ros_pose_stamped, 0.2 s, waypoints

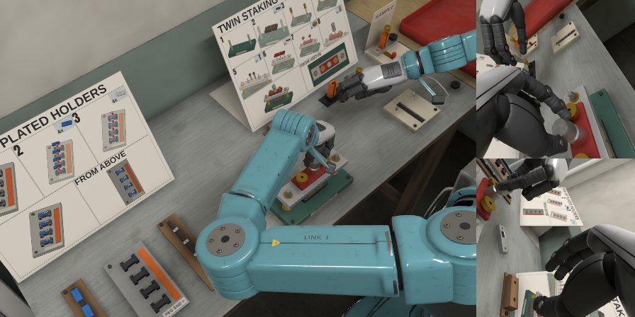R 477 -89 172, 51 18 -84, 32 87 38, 33, tips 15 23 124, 24 71 125, 6 71 125. L 413 89 141, 0 0 -100, -27 96 0, 6, tips 4 -30 124, 26 -57 126, 7 -45 69. Base. Camera 29 614 1006, 46 -37 -81, -64 -77 -2
right_pose: {position: {x: 0.4766, y: -0.0885, z: 0.1717}, orientation: {x: 0.209, y: 0.936, z: 0.152, w: 0.238}}
right_gripper: {position: 0.0335}
right_thumb: {thumb_x: 0.0154, thumb_y: 0.0226, thumb_z: 0.1242}
right_index: {index_x: 0.0241, index_y: 0.0712, index_z: 0.1250}
right_middle: {middle_x: 0.0062, middle_y: 0.0710, middle_z: 0.1251}
left_pose: {position: {x: 0.4131, y: 0.0891, z: 0.1414}, orientation: {x: -0.136, y: 0.991, z: 0.001, w: 0.000}}
left_gripper: {position: 0.0058}
left_thumb: {thumb_x: 0.0043, thumb_y: -0.0302, thumb_z: 0.1244}
left_index: {index_x: 0.0256, index_y: -0.0571, index_z: 0.1256}
left_middle: {middle_x: 0.0065, middle_y: -0.0449, middle_z: 0.0690}
base: {forward: 0.0000, left: 0.0000, turn_left: 0.000}

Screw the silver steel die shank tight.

right_pose: {position: {x: 0.4767, y: -0.0887, z: 0.1718}, orientation: {x: 0.209, y: 0.936, z: 0.152, w: 0.238}}
right_thumb: {thumb_x: 0.0153, thumb_y: 0.0227, thumb_z: 0.1242}
right_index: {index_x: 0.0247, index_y: 0.0715, index_z: 0.1250}
right_middle: {middle_x: 0.0056, middle_y: 0.0718, middle_z: 0.1251}
left_pose: {position: {x: 0.4134, y: 0.0888, z: 0.1412}, orientation: {x: -0.135, y: 0.991, z: 0.001, w: 0.000}}
left_gripper: {position: 0.0000}
left_thumb: {thumb_x: 0.0013, thumb_y: -0.0332, thumb_z: 0.1244}
left_index: {index_x: 0.0286, index_y: -0.0561, index_z: 0.1256}
left_middle: {middle_x: 0.0065, middle_y: -0.0450, middle_z: 0.0683}
base: {forward: 0.0002, left: 0.0000, turn_left: 0.000}
